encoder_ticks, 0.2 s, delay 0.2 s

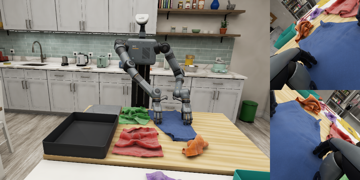R joints 57 -14 -106 34 28 -46 99, 551 188 799, 2 1 -100, 100 9 2, 78, tips 17 -1 123, 28 93 125, 6 94 124, -17 94 121. L joints -1 35 -18 84 17 -38 26, 538 390 803, 3 2 -100, -100 -9 -3, 78, tips 17 1 124, 28 -94 125, 6 -94 125, -17 -94 121. Torso joints 790. Base. Camera 1773 114 1388, -96 -9 -28, -11 99 3
2702,1887,839,2437,2368,1522,3171,78,17,-1,123,28,93,125,6,94,124,-17,94,121,2036,2451,1846,3008,2244,1616,2346,78,17,1,124,28,-94,125,6,-94,125,-17,-94,121,790,0,0,2048

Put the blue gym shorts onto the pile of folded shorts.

2696,1874,832,2411,2371,1532,3169,79,17,0,123,28,94,125,6,95,124,-17,95,121,2043,2445,1842,2988,2244,1628,2342,78,16,0,124,28,-93,125,6,-94,125,-17,-94,121,789,0,0,2048
